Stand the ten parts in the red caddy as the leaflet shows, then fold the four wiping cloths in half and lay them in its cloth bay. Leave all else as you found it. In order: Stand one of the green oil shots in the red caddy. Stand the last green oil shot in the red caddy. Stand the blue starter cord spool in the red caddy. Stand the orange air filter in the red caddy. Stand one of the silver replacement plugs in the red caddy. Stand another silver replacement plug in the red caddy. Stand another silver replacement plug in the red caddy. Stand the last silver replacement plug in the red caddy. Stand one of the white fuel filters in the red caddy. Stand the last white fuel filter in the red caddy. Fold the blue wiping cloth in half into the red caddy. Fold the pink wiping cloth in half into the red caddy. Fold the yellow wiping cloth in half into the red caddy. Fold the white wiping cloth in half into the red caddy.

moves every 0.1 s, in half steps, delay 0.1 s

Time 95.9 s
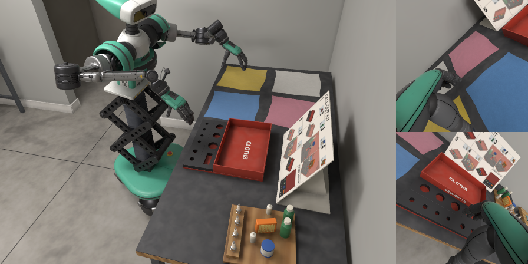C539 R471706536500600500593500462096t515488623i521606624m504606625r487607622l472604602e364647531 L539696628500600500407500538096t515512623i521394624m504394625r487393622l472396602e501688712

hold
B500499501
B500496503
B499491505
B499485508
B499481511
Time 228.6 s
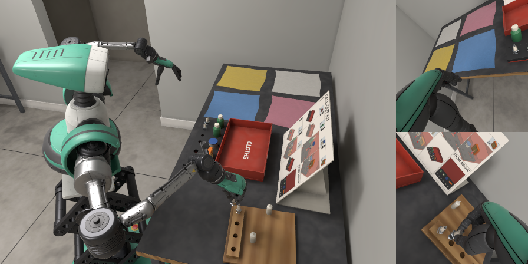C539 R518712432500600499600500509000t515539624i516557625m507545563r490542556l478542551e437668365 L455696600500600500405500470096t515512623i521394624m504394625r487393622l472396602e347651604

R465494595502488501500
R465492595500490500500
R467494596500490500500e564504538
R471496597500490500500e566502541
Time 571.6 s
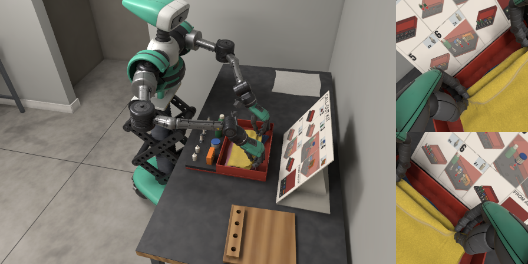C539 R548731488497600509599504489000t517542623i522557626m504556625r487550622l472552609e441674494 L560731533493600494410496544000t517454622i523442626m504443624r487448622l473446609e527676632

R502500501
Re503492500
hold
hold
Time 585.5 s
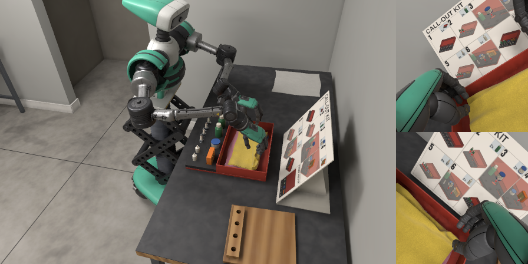C539 R547713489497600509599504489022t515528624i521566625m504565625r487566621l473568609e440669494 L553721540528594483409532526009t514466624i522441626m504442625r487441622l472439609e530687640

L460530511503500510500
L464534509i500501500
L471538509502500504500
L481534506
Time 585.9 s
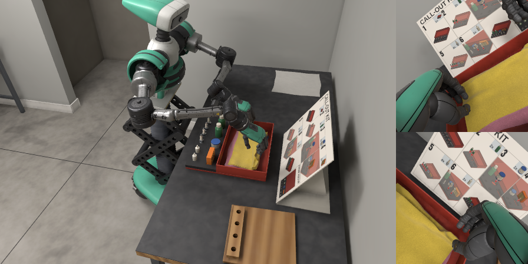C539 R547713489497600509599504489022t515528624i521566625m504565625r487566621l473568609e440669494 L545728542523596484408527527008t515465624i521442625m504442625r487441622l472439609e529691641

L489528505
L493518503
L496510502
L497506500
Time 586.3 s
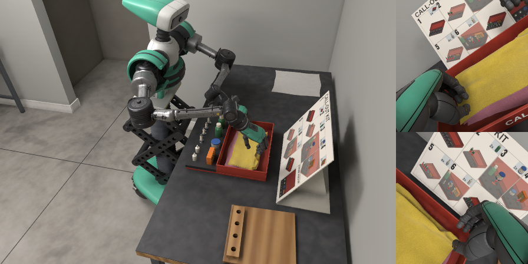C539 R547713489497600509599504489022t515528624i521566625m504565625r487566621l473568609e440669494 L543733543522596485407526527008t515464624i521442625m504442625r487441622l472439609e528693641

L500502500
hold
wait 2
L500502500
hold
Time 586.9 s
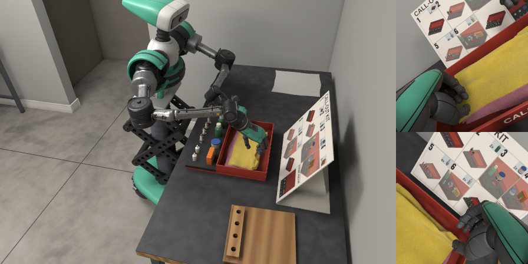C539 R547713489497600509599504489022t515528624i521566625m504565625r487566621l473568609e440669494 L543734543522596485407526527008t515464624i521442625m504442625r487441622l472439609e528694641

L499504502
L499504502
L500504500
L500504500e501494498
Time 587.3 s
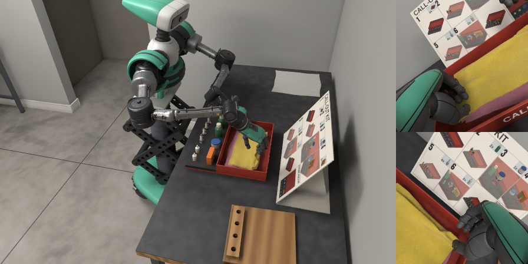C539 R547713489497600509599504489022t515528624i521566625m504565625r487566621l473568609e440669494 L543735543522596485407526527008t515464624i521442625m504442625r487441622l472439609e528694641

L500504500
hold
L500504500
Lt500501500
